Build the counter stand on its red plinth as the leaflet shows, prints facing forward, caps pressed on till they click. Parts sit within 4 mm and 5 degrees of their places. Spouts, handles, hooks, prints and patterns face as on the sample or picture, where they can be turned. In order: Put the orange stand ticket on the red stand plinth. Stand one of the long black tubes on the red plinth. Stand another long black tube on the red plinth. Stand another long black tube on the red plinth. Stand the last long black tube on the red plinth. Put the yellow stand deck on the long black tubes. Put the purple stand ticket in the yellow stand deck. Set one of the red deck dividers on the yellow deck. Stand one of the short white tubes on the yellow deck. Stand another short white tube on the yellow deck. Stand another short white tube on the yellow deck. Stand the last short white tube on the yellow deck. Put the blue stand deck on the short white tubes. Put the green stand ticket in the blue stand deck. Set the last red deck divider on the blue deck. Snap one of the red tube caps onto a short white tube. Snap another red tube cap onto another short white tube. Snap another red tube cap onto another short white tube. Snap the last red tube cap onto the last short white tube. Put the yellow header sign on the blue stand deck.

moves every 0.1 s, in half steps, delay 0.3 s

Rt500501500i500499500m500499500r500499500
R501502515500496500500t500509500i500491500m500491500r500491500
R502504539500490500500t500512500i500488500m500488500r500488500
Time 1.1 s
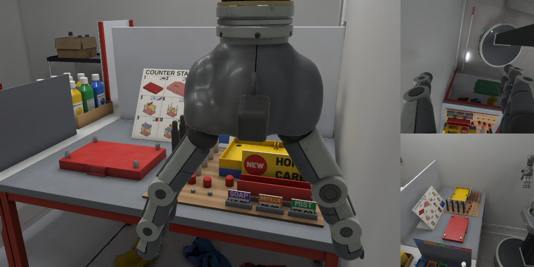C519 R508547325500600500402500518153t500408676i530590678m500590678r470590678e424439361

R504506563500464500500t500511499i500489499m500489499r500489499
R505506580500432500500t500508499i500490499m500490499r500490499
R502508583500412500500t500507500i500489500m500489500r500489500
R500508576500404500500t500506500i500488500m500488500r500488500
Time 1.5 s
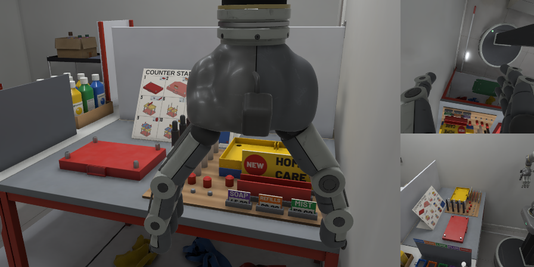C519 R508548333500600500400500505136t500419676i530578678m500578678r470578678e423439362

R497506571500400500500t500507500i500488500m500488500r500488500
R494506568500400500500t500508499i500488500m500488500r500488500
R492506567502400501500t500508499i500488500m500488500r500488500
R491506566502400501500t500509500i500488500m500488500r500488500
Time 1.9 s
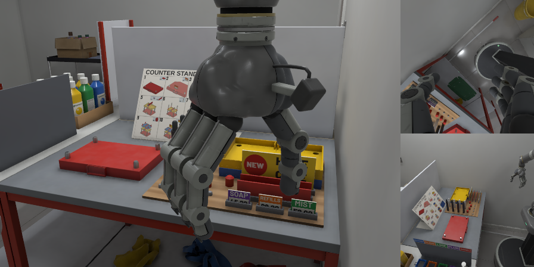C519 R509550350500600499422500437114t500427676i530564678m500564678r470564678e420438363

R488506568500400500500t500510500i500488500m500488500r500488500
R484506566500400500500t500511500i500488500m500488500r500488500
R482506566502400501500t500511500i500488500m500488500r500488500
R480506565502400501500t500511500i500488500m500488500r500488500
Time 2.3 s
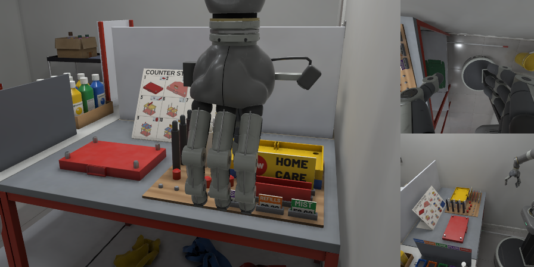C519 R507551365500600499489499401090t500436676i530549678m500549678r470549678e418438363

R478508565500400500500t500510500i500488500m500488500r500488500
R476508566500400500500t500512500i500488500m500488500r500488500
R475506563502400501500t500512500i500488500m500488500r500488500
R473506561501400503500t500512500i500488500m500488500r500488500
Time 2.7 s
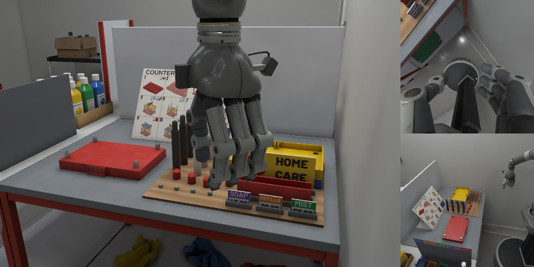C519 R502553380500600499562499422063t500449676i530535678m500535678r470535678e416437364

R471506562500400500500t500512500i500489500m500489500r500489500
R466508563500400500500t500512500i500495500m500495500r500495500
R464506558500400500500t500513500i500496500m500496500r500496500
R466506556502400501500t500513500
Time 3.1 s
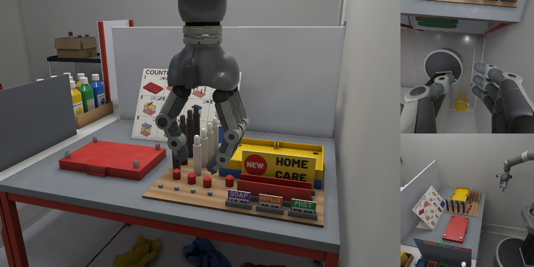C519 R496554394500600500599500489035t500462676i530520678m500520678r470520678e415437365

R465506556501400503500t500512500
R460508556499400502500t500508497i500495498m500495498r500495498
R453508558500404500500t500504500i500499500m500499500r500499500
R443508563502410501500t500507498i500497499m500497499r500497499
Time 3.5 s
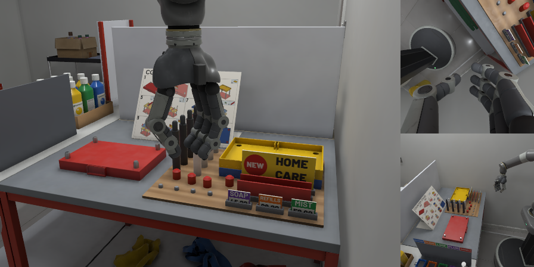C519 R488556407500600500579500562017t500477676i530517678m500517678r470517678e413437367

R447506558502432501500t500514495i500493498m500493498r500493498
R460506546500464500500t500502500i500499500m500499500r500499500
R474504527500488500500t500496502i500504501m500504501r500503501
hold
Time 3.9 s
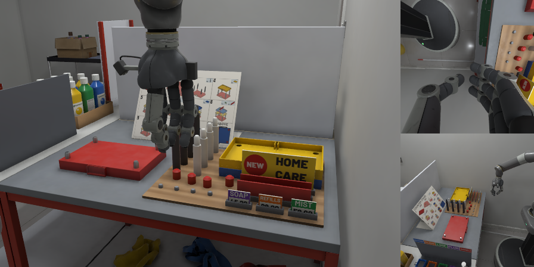C519 R477557421500600500524500597004t500486674i530513677m500513677r470513677e411437368

Ri500503501m500503501
hold
Rr500501500
B504500498
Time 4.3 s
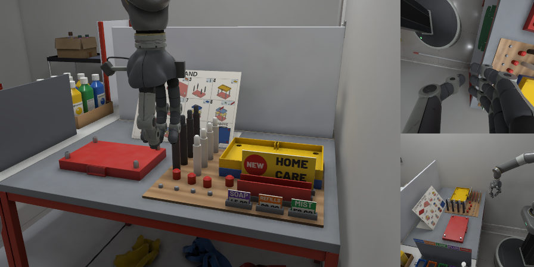C519 R474558424500600500519500598009t500483675i530515678m500515678r470515678e411437369

R500500500 B515500493
B530500487
B543499482
B552499478
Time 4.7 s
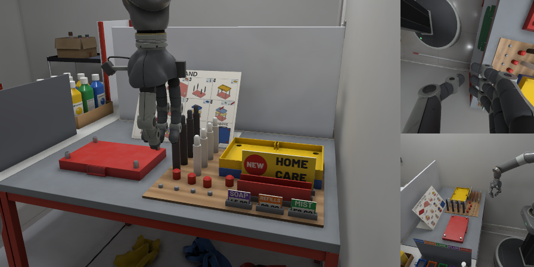C519 R475558425500600500520500598011t500482676i530516678m500516678r470516678e411437371

B556499477
B556499477
B551499478
R501500498 B543499481
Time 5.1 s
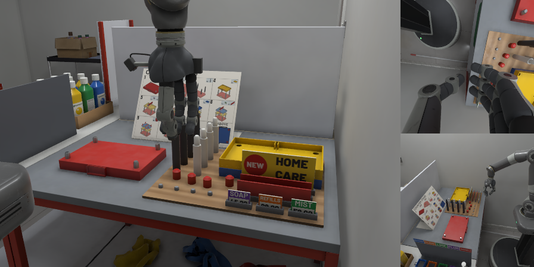C519 R485558442500600500526500597011t500482676i530516678m500516678r470516678e418437391

R499500497500498500500 B531499486
B517500493
hold
hold
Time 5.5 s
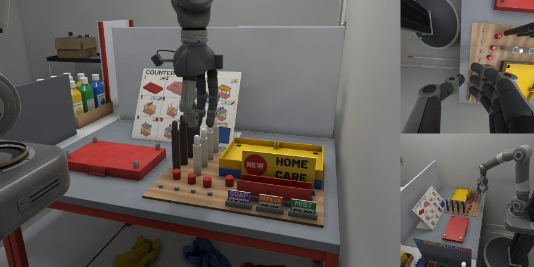C519 R495558455500600500531500595011t500482676i530516678m500516678r470516678e426437408

hold
hold
hold
hold
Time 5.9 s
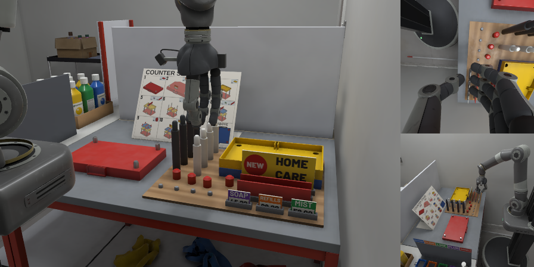C519 R496558456500600500531500595011t500482676i530516678m500516678r470516678e426437409

R500498500
R500490500e500490500
R500474500e500472500
R500460500e500460500
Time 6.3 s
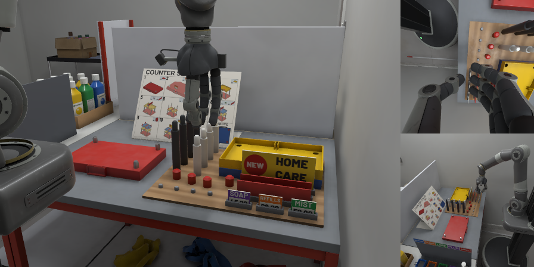C519 R496558456500600500531500595011t500482676i530516678m500516678r470516678e426437409

R500454500e498458499
R500458500e498460499
R500468500e504462501
R500484500e504476501
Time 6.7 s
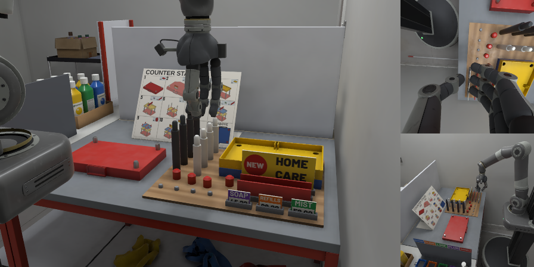C519 R496551456500600500531500595011t500482676i530516678m500516678r470516678e426431409

hold
hold
hold
hold
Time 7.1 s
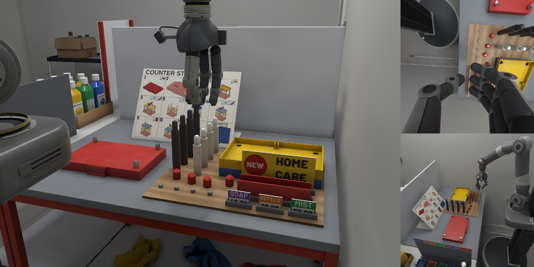C519 R496546456500600500531500595011t500482676i530516678m500516678r470516678e426424409

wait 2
R501504498
R502508494497500501500
R504514493493498502500
R505518491493498502500
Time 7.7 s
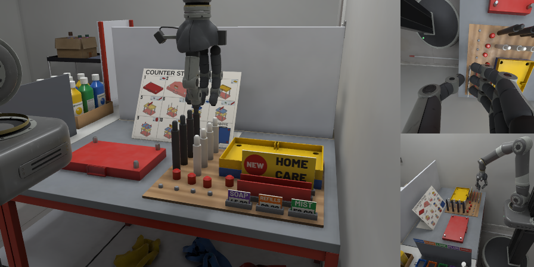C519 R496546456500600500531500595011t500482676i530516678m500516678r470516678e426424409

R506524487493498502500e525508506
R508528484491496503500e532510504
R510532482489496503500e537512508
R509536484488496504500e539514509
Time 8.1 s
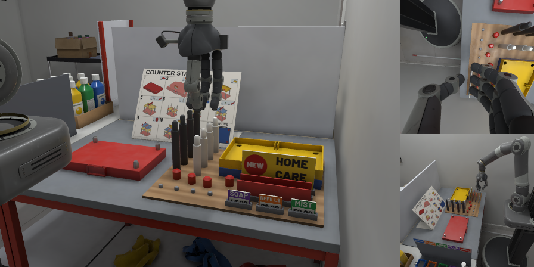C519 R497549454499600495530505595011t500482676i530516678m500516678r470516678e430425411

R508540482490496505500e544516506
R509542478490496505500e547518503
R509544478490496505500e552522501
R511548480490494505500e556526496
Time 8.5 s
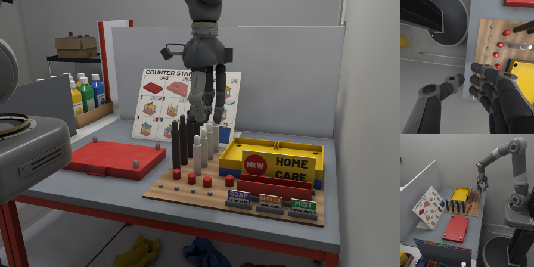C519 R498556450496599488527513595011t500482676i530516678m500516678r470516678e437428413

R510548482492494506500e560528491
R512548483494494506500e562530485
R511548485496494507500e562534478
R511548487498494506500e560536472
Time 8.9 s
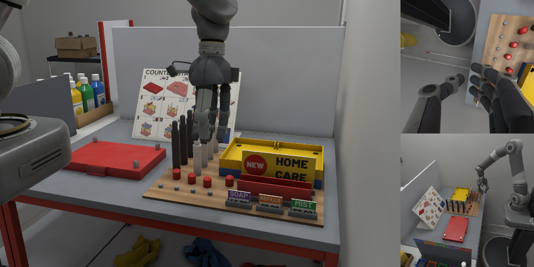C519 R501567445492597479522522595011t500482676i530516678m500516678r470516678e452434412

R513544492501494504500e560538465
R515542494503496503500e558540458
R516540497506496502500e554542453
R519536500508498503500e552544446
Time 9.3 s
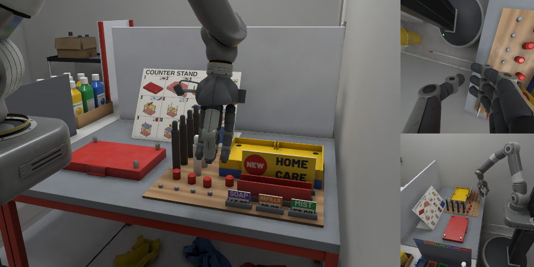C519 R503578442488596476517526595011t500482676i530516678m500516678r470516678e466442406

R522530503510500501500e547546442
R525526506513500498500e540546437
R527520507514500496500e535546434
R531514508514502496500e529546432
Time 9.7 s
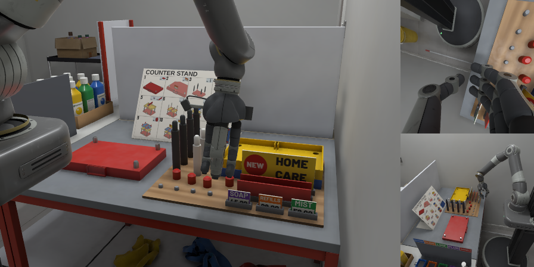C519 R507586442486597480514522596011t500482676i530516678m500516678r470516678e478453395

R535510508516504495500e525548432
R537504508517506493500e518546432
R540498505515506492500e512544432
R541494503516508491500e508542437
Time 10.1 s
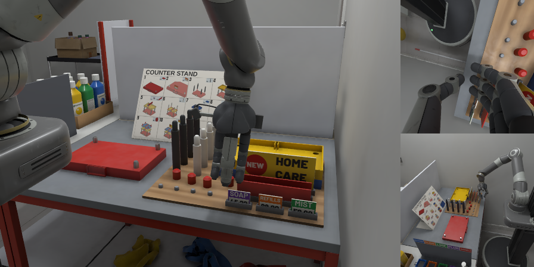C519 R514591444488599490516512598011t500482676i530516678m500516678r470516678e485463380

R542490501516508491500e504540438
R540486499515508492500e500538443
R539486496513510492500e498536449
R537486496511510491500e496530454
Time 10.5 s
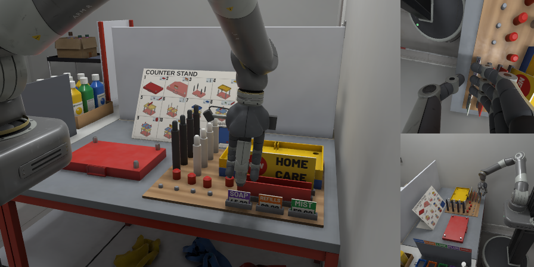C519 R523590445494600503521499598011t500482676i530516678m500516678r470516678e487473366

R534484494511508491500e494526460
R530486493509506492500e494522466
R526488492506506494500e494520473
R521490494506504496500e495516477
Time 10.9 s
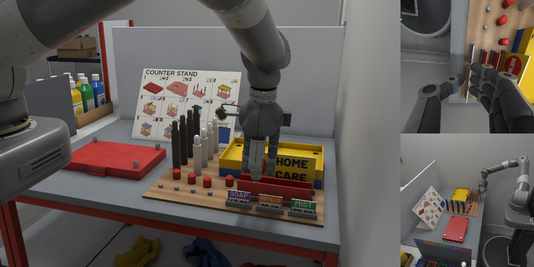C519 R532587444501599513528488595011t500482676i530516678m500516678r470516678e486480356

R512494496505504497500e496510486
R505496497e498504493
hold
hold
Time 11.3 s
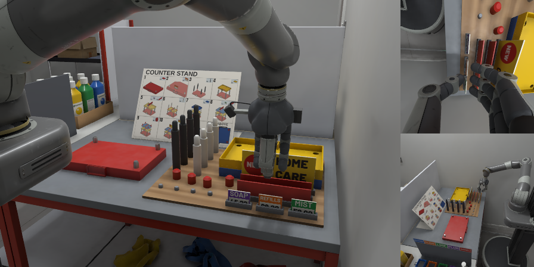C519 R538584443505598518531481593011t500482676i530516678m500516678r470516678e485483351

R499502502
R502516507
R504532512503500499500
R505550516505500497500
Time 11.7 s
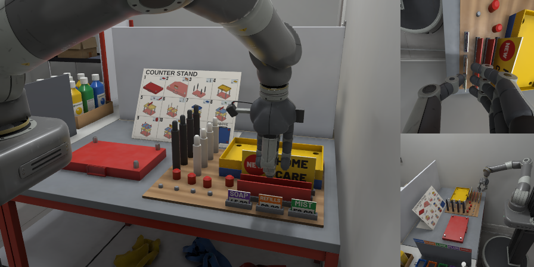C519 R538584443506598518532481593011t500482676i530516678m500516678r470516678e485483351

R505560516505500497500e518542504
R503554511e516540503
R503538505
R500518500
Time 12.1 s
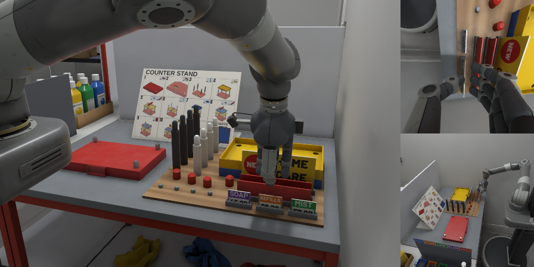C519 R539594446507598521531478592011t500482676i530516678m500516678r470516678e488490352

hold
hold
hold
hold
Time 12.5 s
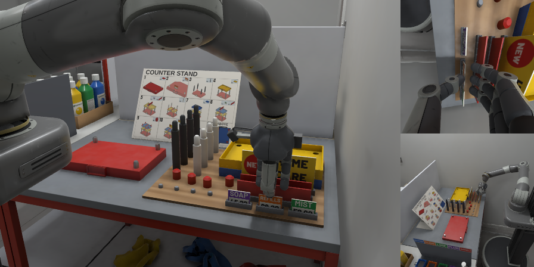C519 R539599447507598521531478592011t500482676i530516678m500516678r470516678e490493353

R500514500
R501528498
R501532498
R499526497
R498514499
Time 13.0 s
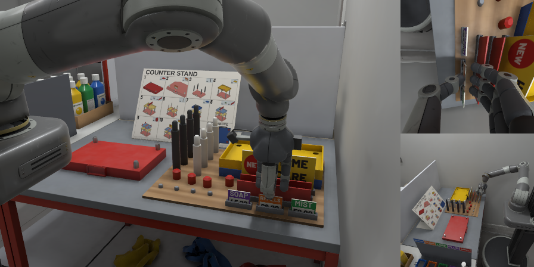C519 R539602446507597521531478592011t500482676i530516678m500516678r470516678e490495353

hold
hold
R500500500
Rt500504500i500496500m500496500r500496500
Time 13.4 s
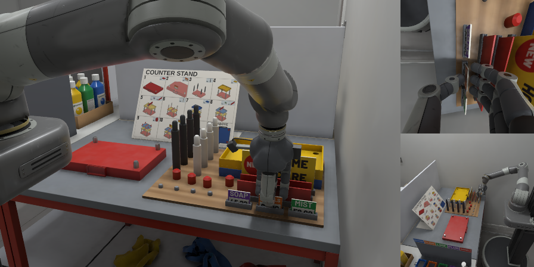C519 R539606446507597521531478592011t500482676i530516678m500516678r470516678e491497353

Ri500495500m500495500
Rt500505500i500495500m500495500r500496500
Rt500505500i500495500m500495500r500495500
Rt500505500i500495500m500495500
Rt500499500m500499500r500495500
Rt500505498i500498499m500497499r500498499
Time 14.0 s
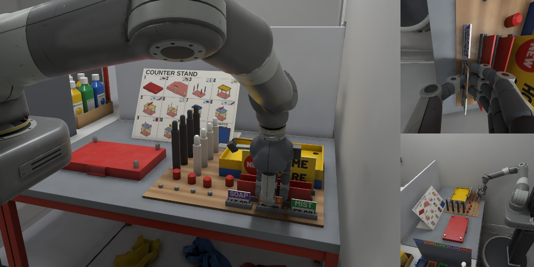C519 R539606446507597521531478592002t500486676i530511678m500511678r470512678e491497353

Rt500511495i500496497m500495497r500496498
R500498500t500516493i500494497m500493497r500495497
R500482500t500514493
R499464502t500514493i500492497m500492497r500494497e492488491
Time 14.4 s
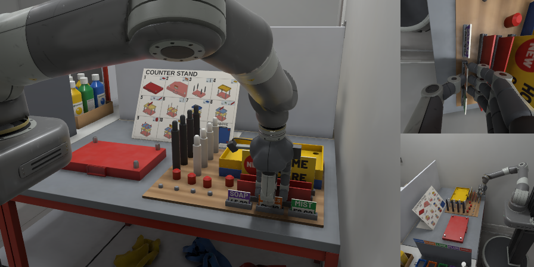C519 R539606446507598521531478592000t500486676i530509678m500509679r470509678e491497353

R497448509t500514494e491478495
R489440520
R461444534
R432454545e492464510
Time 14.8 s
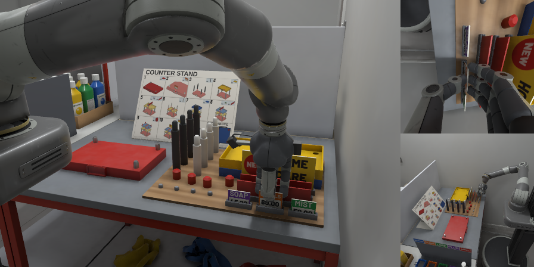C519 R539601447507597521532478592000t500488675i530509678m500509678r470510678e490493353

R417470548e496472513
R411484546e499476516
R409492546e502480520
R407496545e506484527
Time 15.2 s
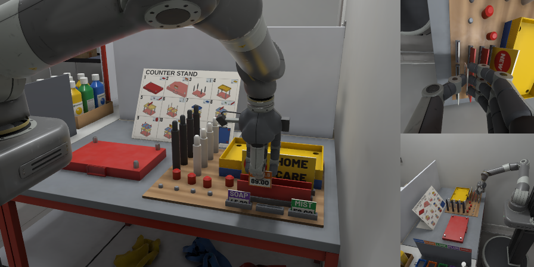C519 R529589455507597521531478592000t500488676i530509678m500509678r470510678e488485355

R407500545e509488537
R409502546e511490537
R408502547e514494547
R408502547e514492553
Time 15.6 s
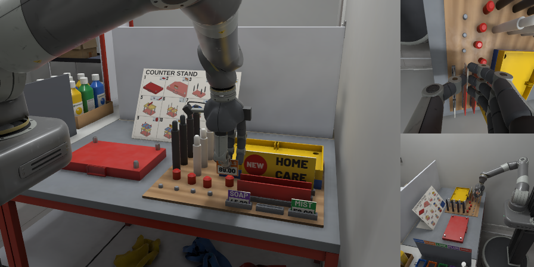C519 R508588465508597521531478592000t500488676i530509678m500509678r470510678e489481362

R408502547499500502500e516496560
R408502547e516500566
R409502546e514502572
R409502546e513506576
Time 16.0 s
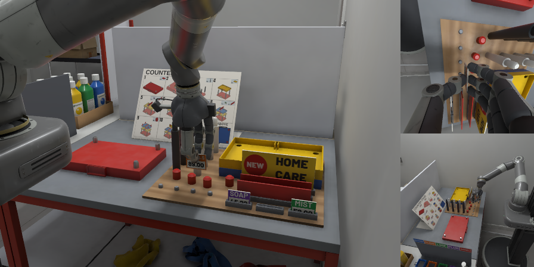C519 R488588475507598521532478592000t500488676i530509678m500509678r470510678e492479374

R407502545499498502500e508504583
R407504545e504504588
R407502545e501508591
R406502540e496510594
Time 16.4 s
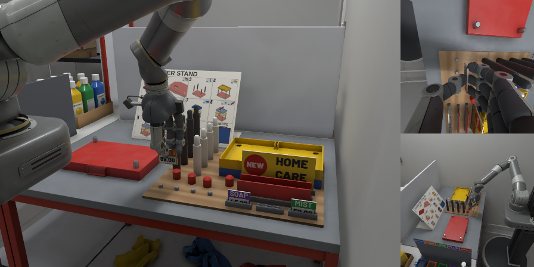C519 R467589486507598520532479592000t500488676i530509678m500509678r470510678e495479391

R405502538e489510596
R402504535499500502500e484510598
R403504533e478512598
R403506531e472516598
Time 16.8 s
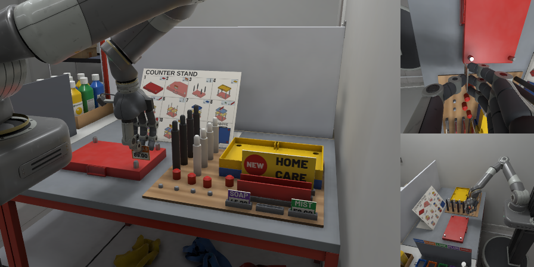C519 R449589494507598520531479593000t500488676i530509678m500509678r470510678e495480407

R404514527e468520597
R412522523e465524592
R440532516e473526567
R472534509500500500500e487526540
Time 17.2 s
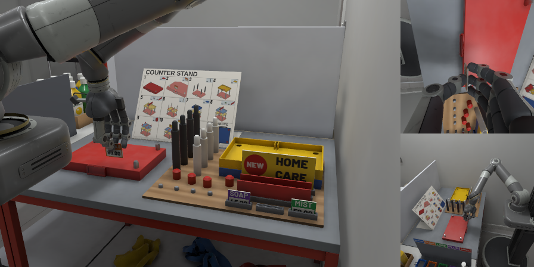C519 R427590502506598519532480593000t500488676i530509678m500509678r470510678e490483429

R491520503
hold
R501500498
hold
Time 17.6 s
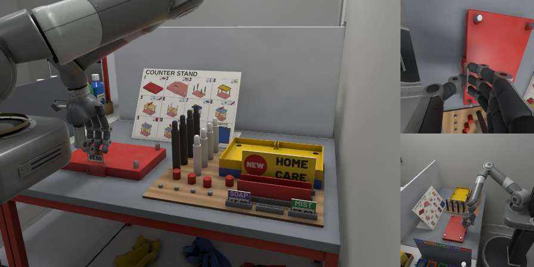C519 R413598506507598519532480593000t500488676i530509678m500509678r470510678e484489445

hold
hold
R500510500495502503500
R502522501492504504500
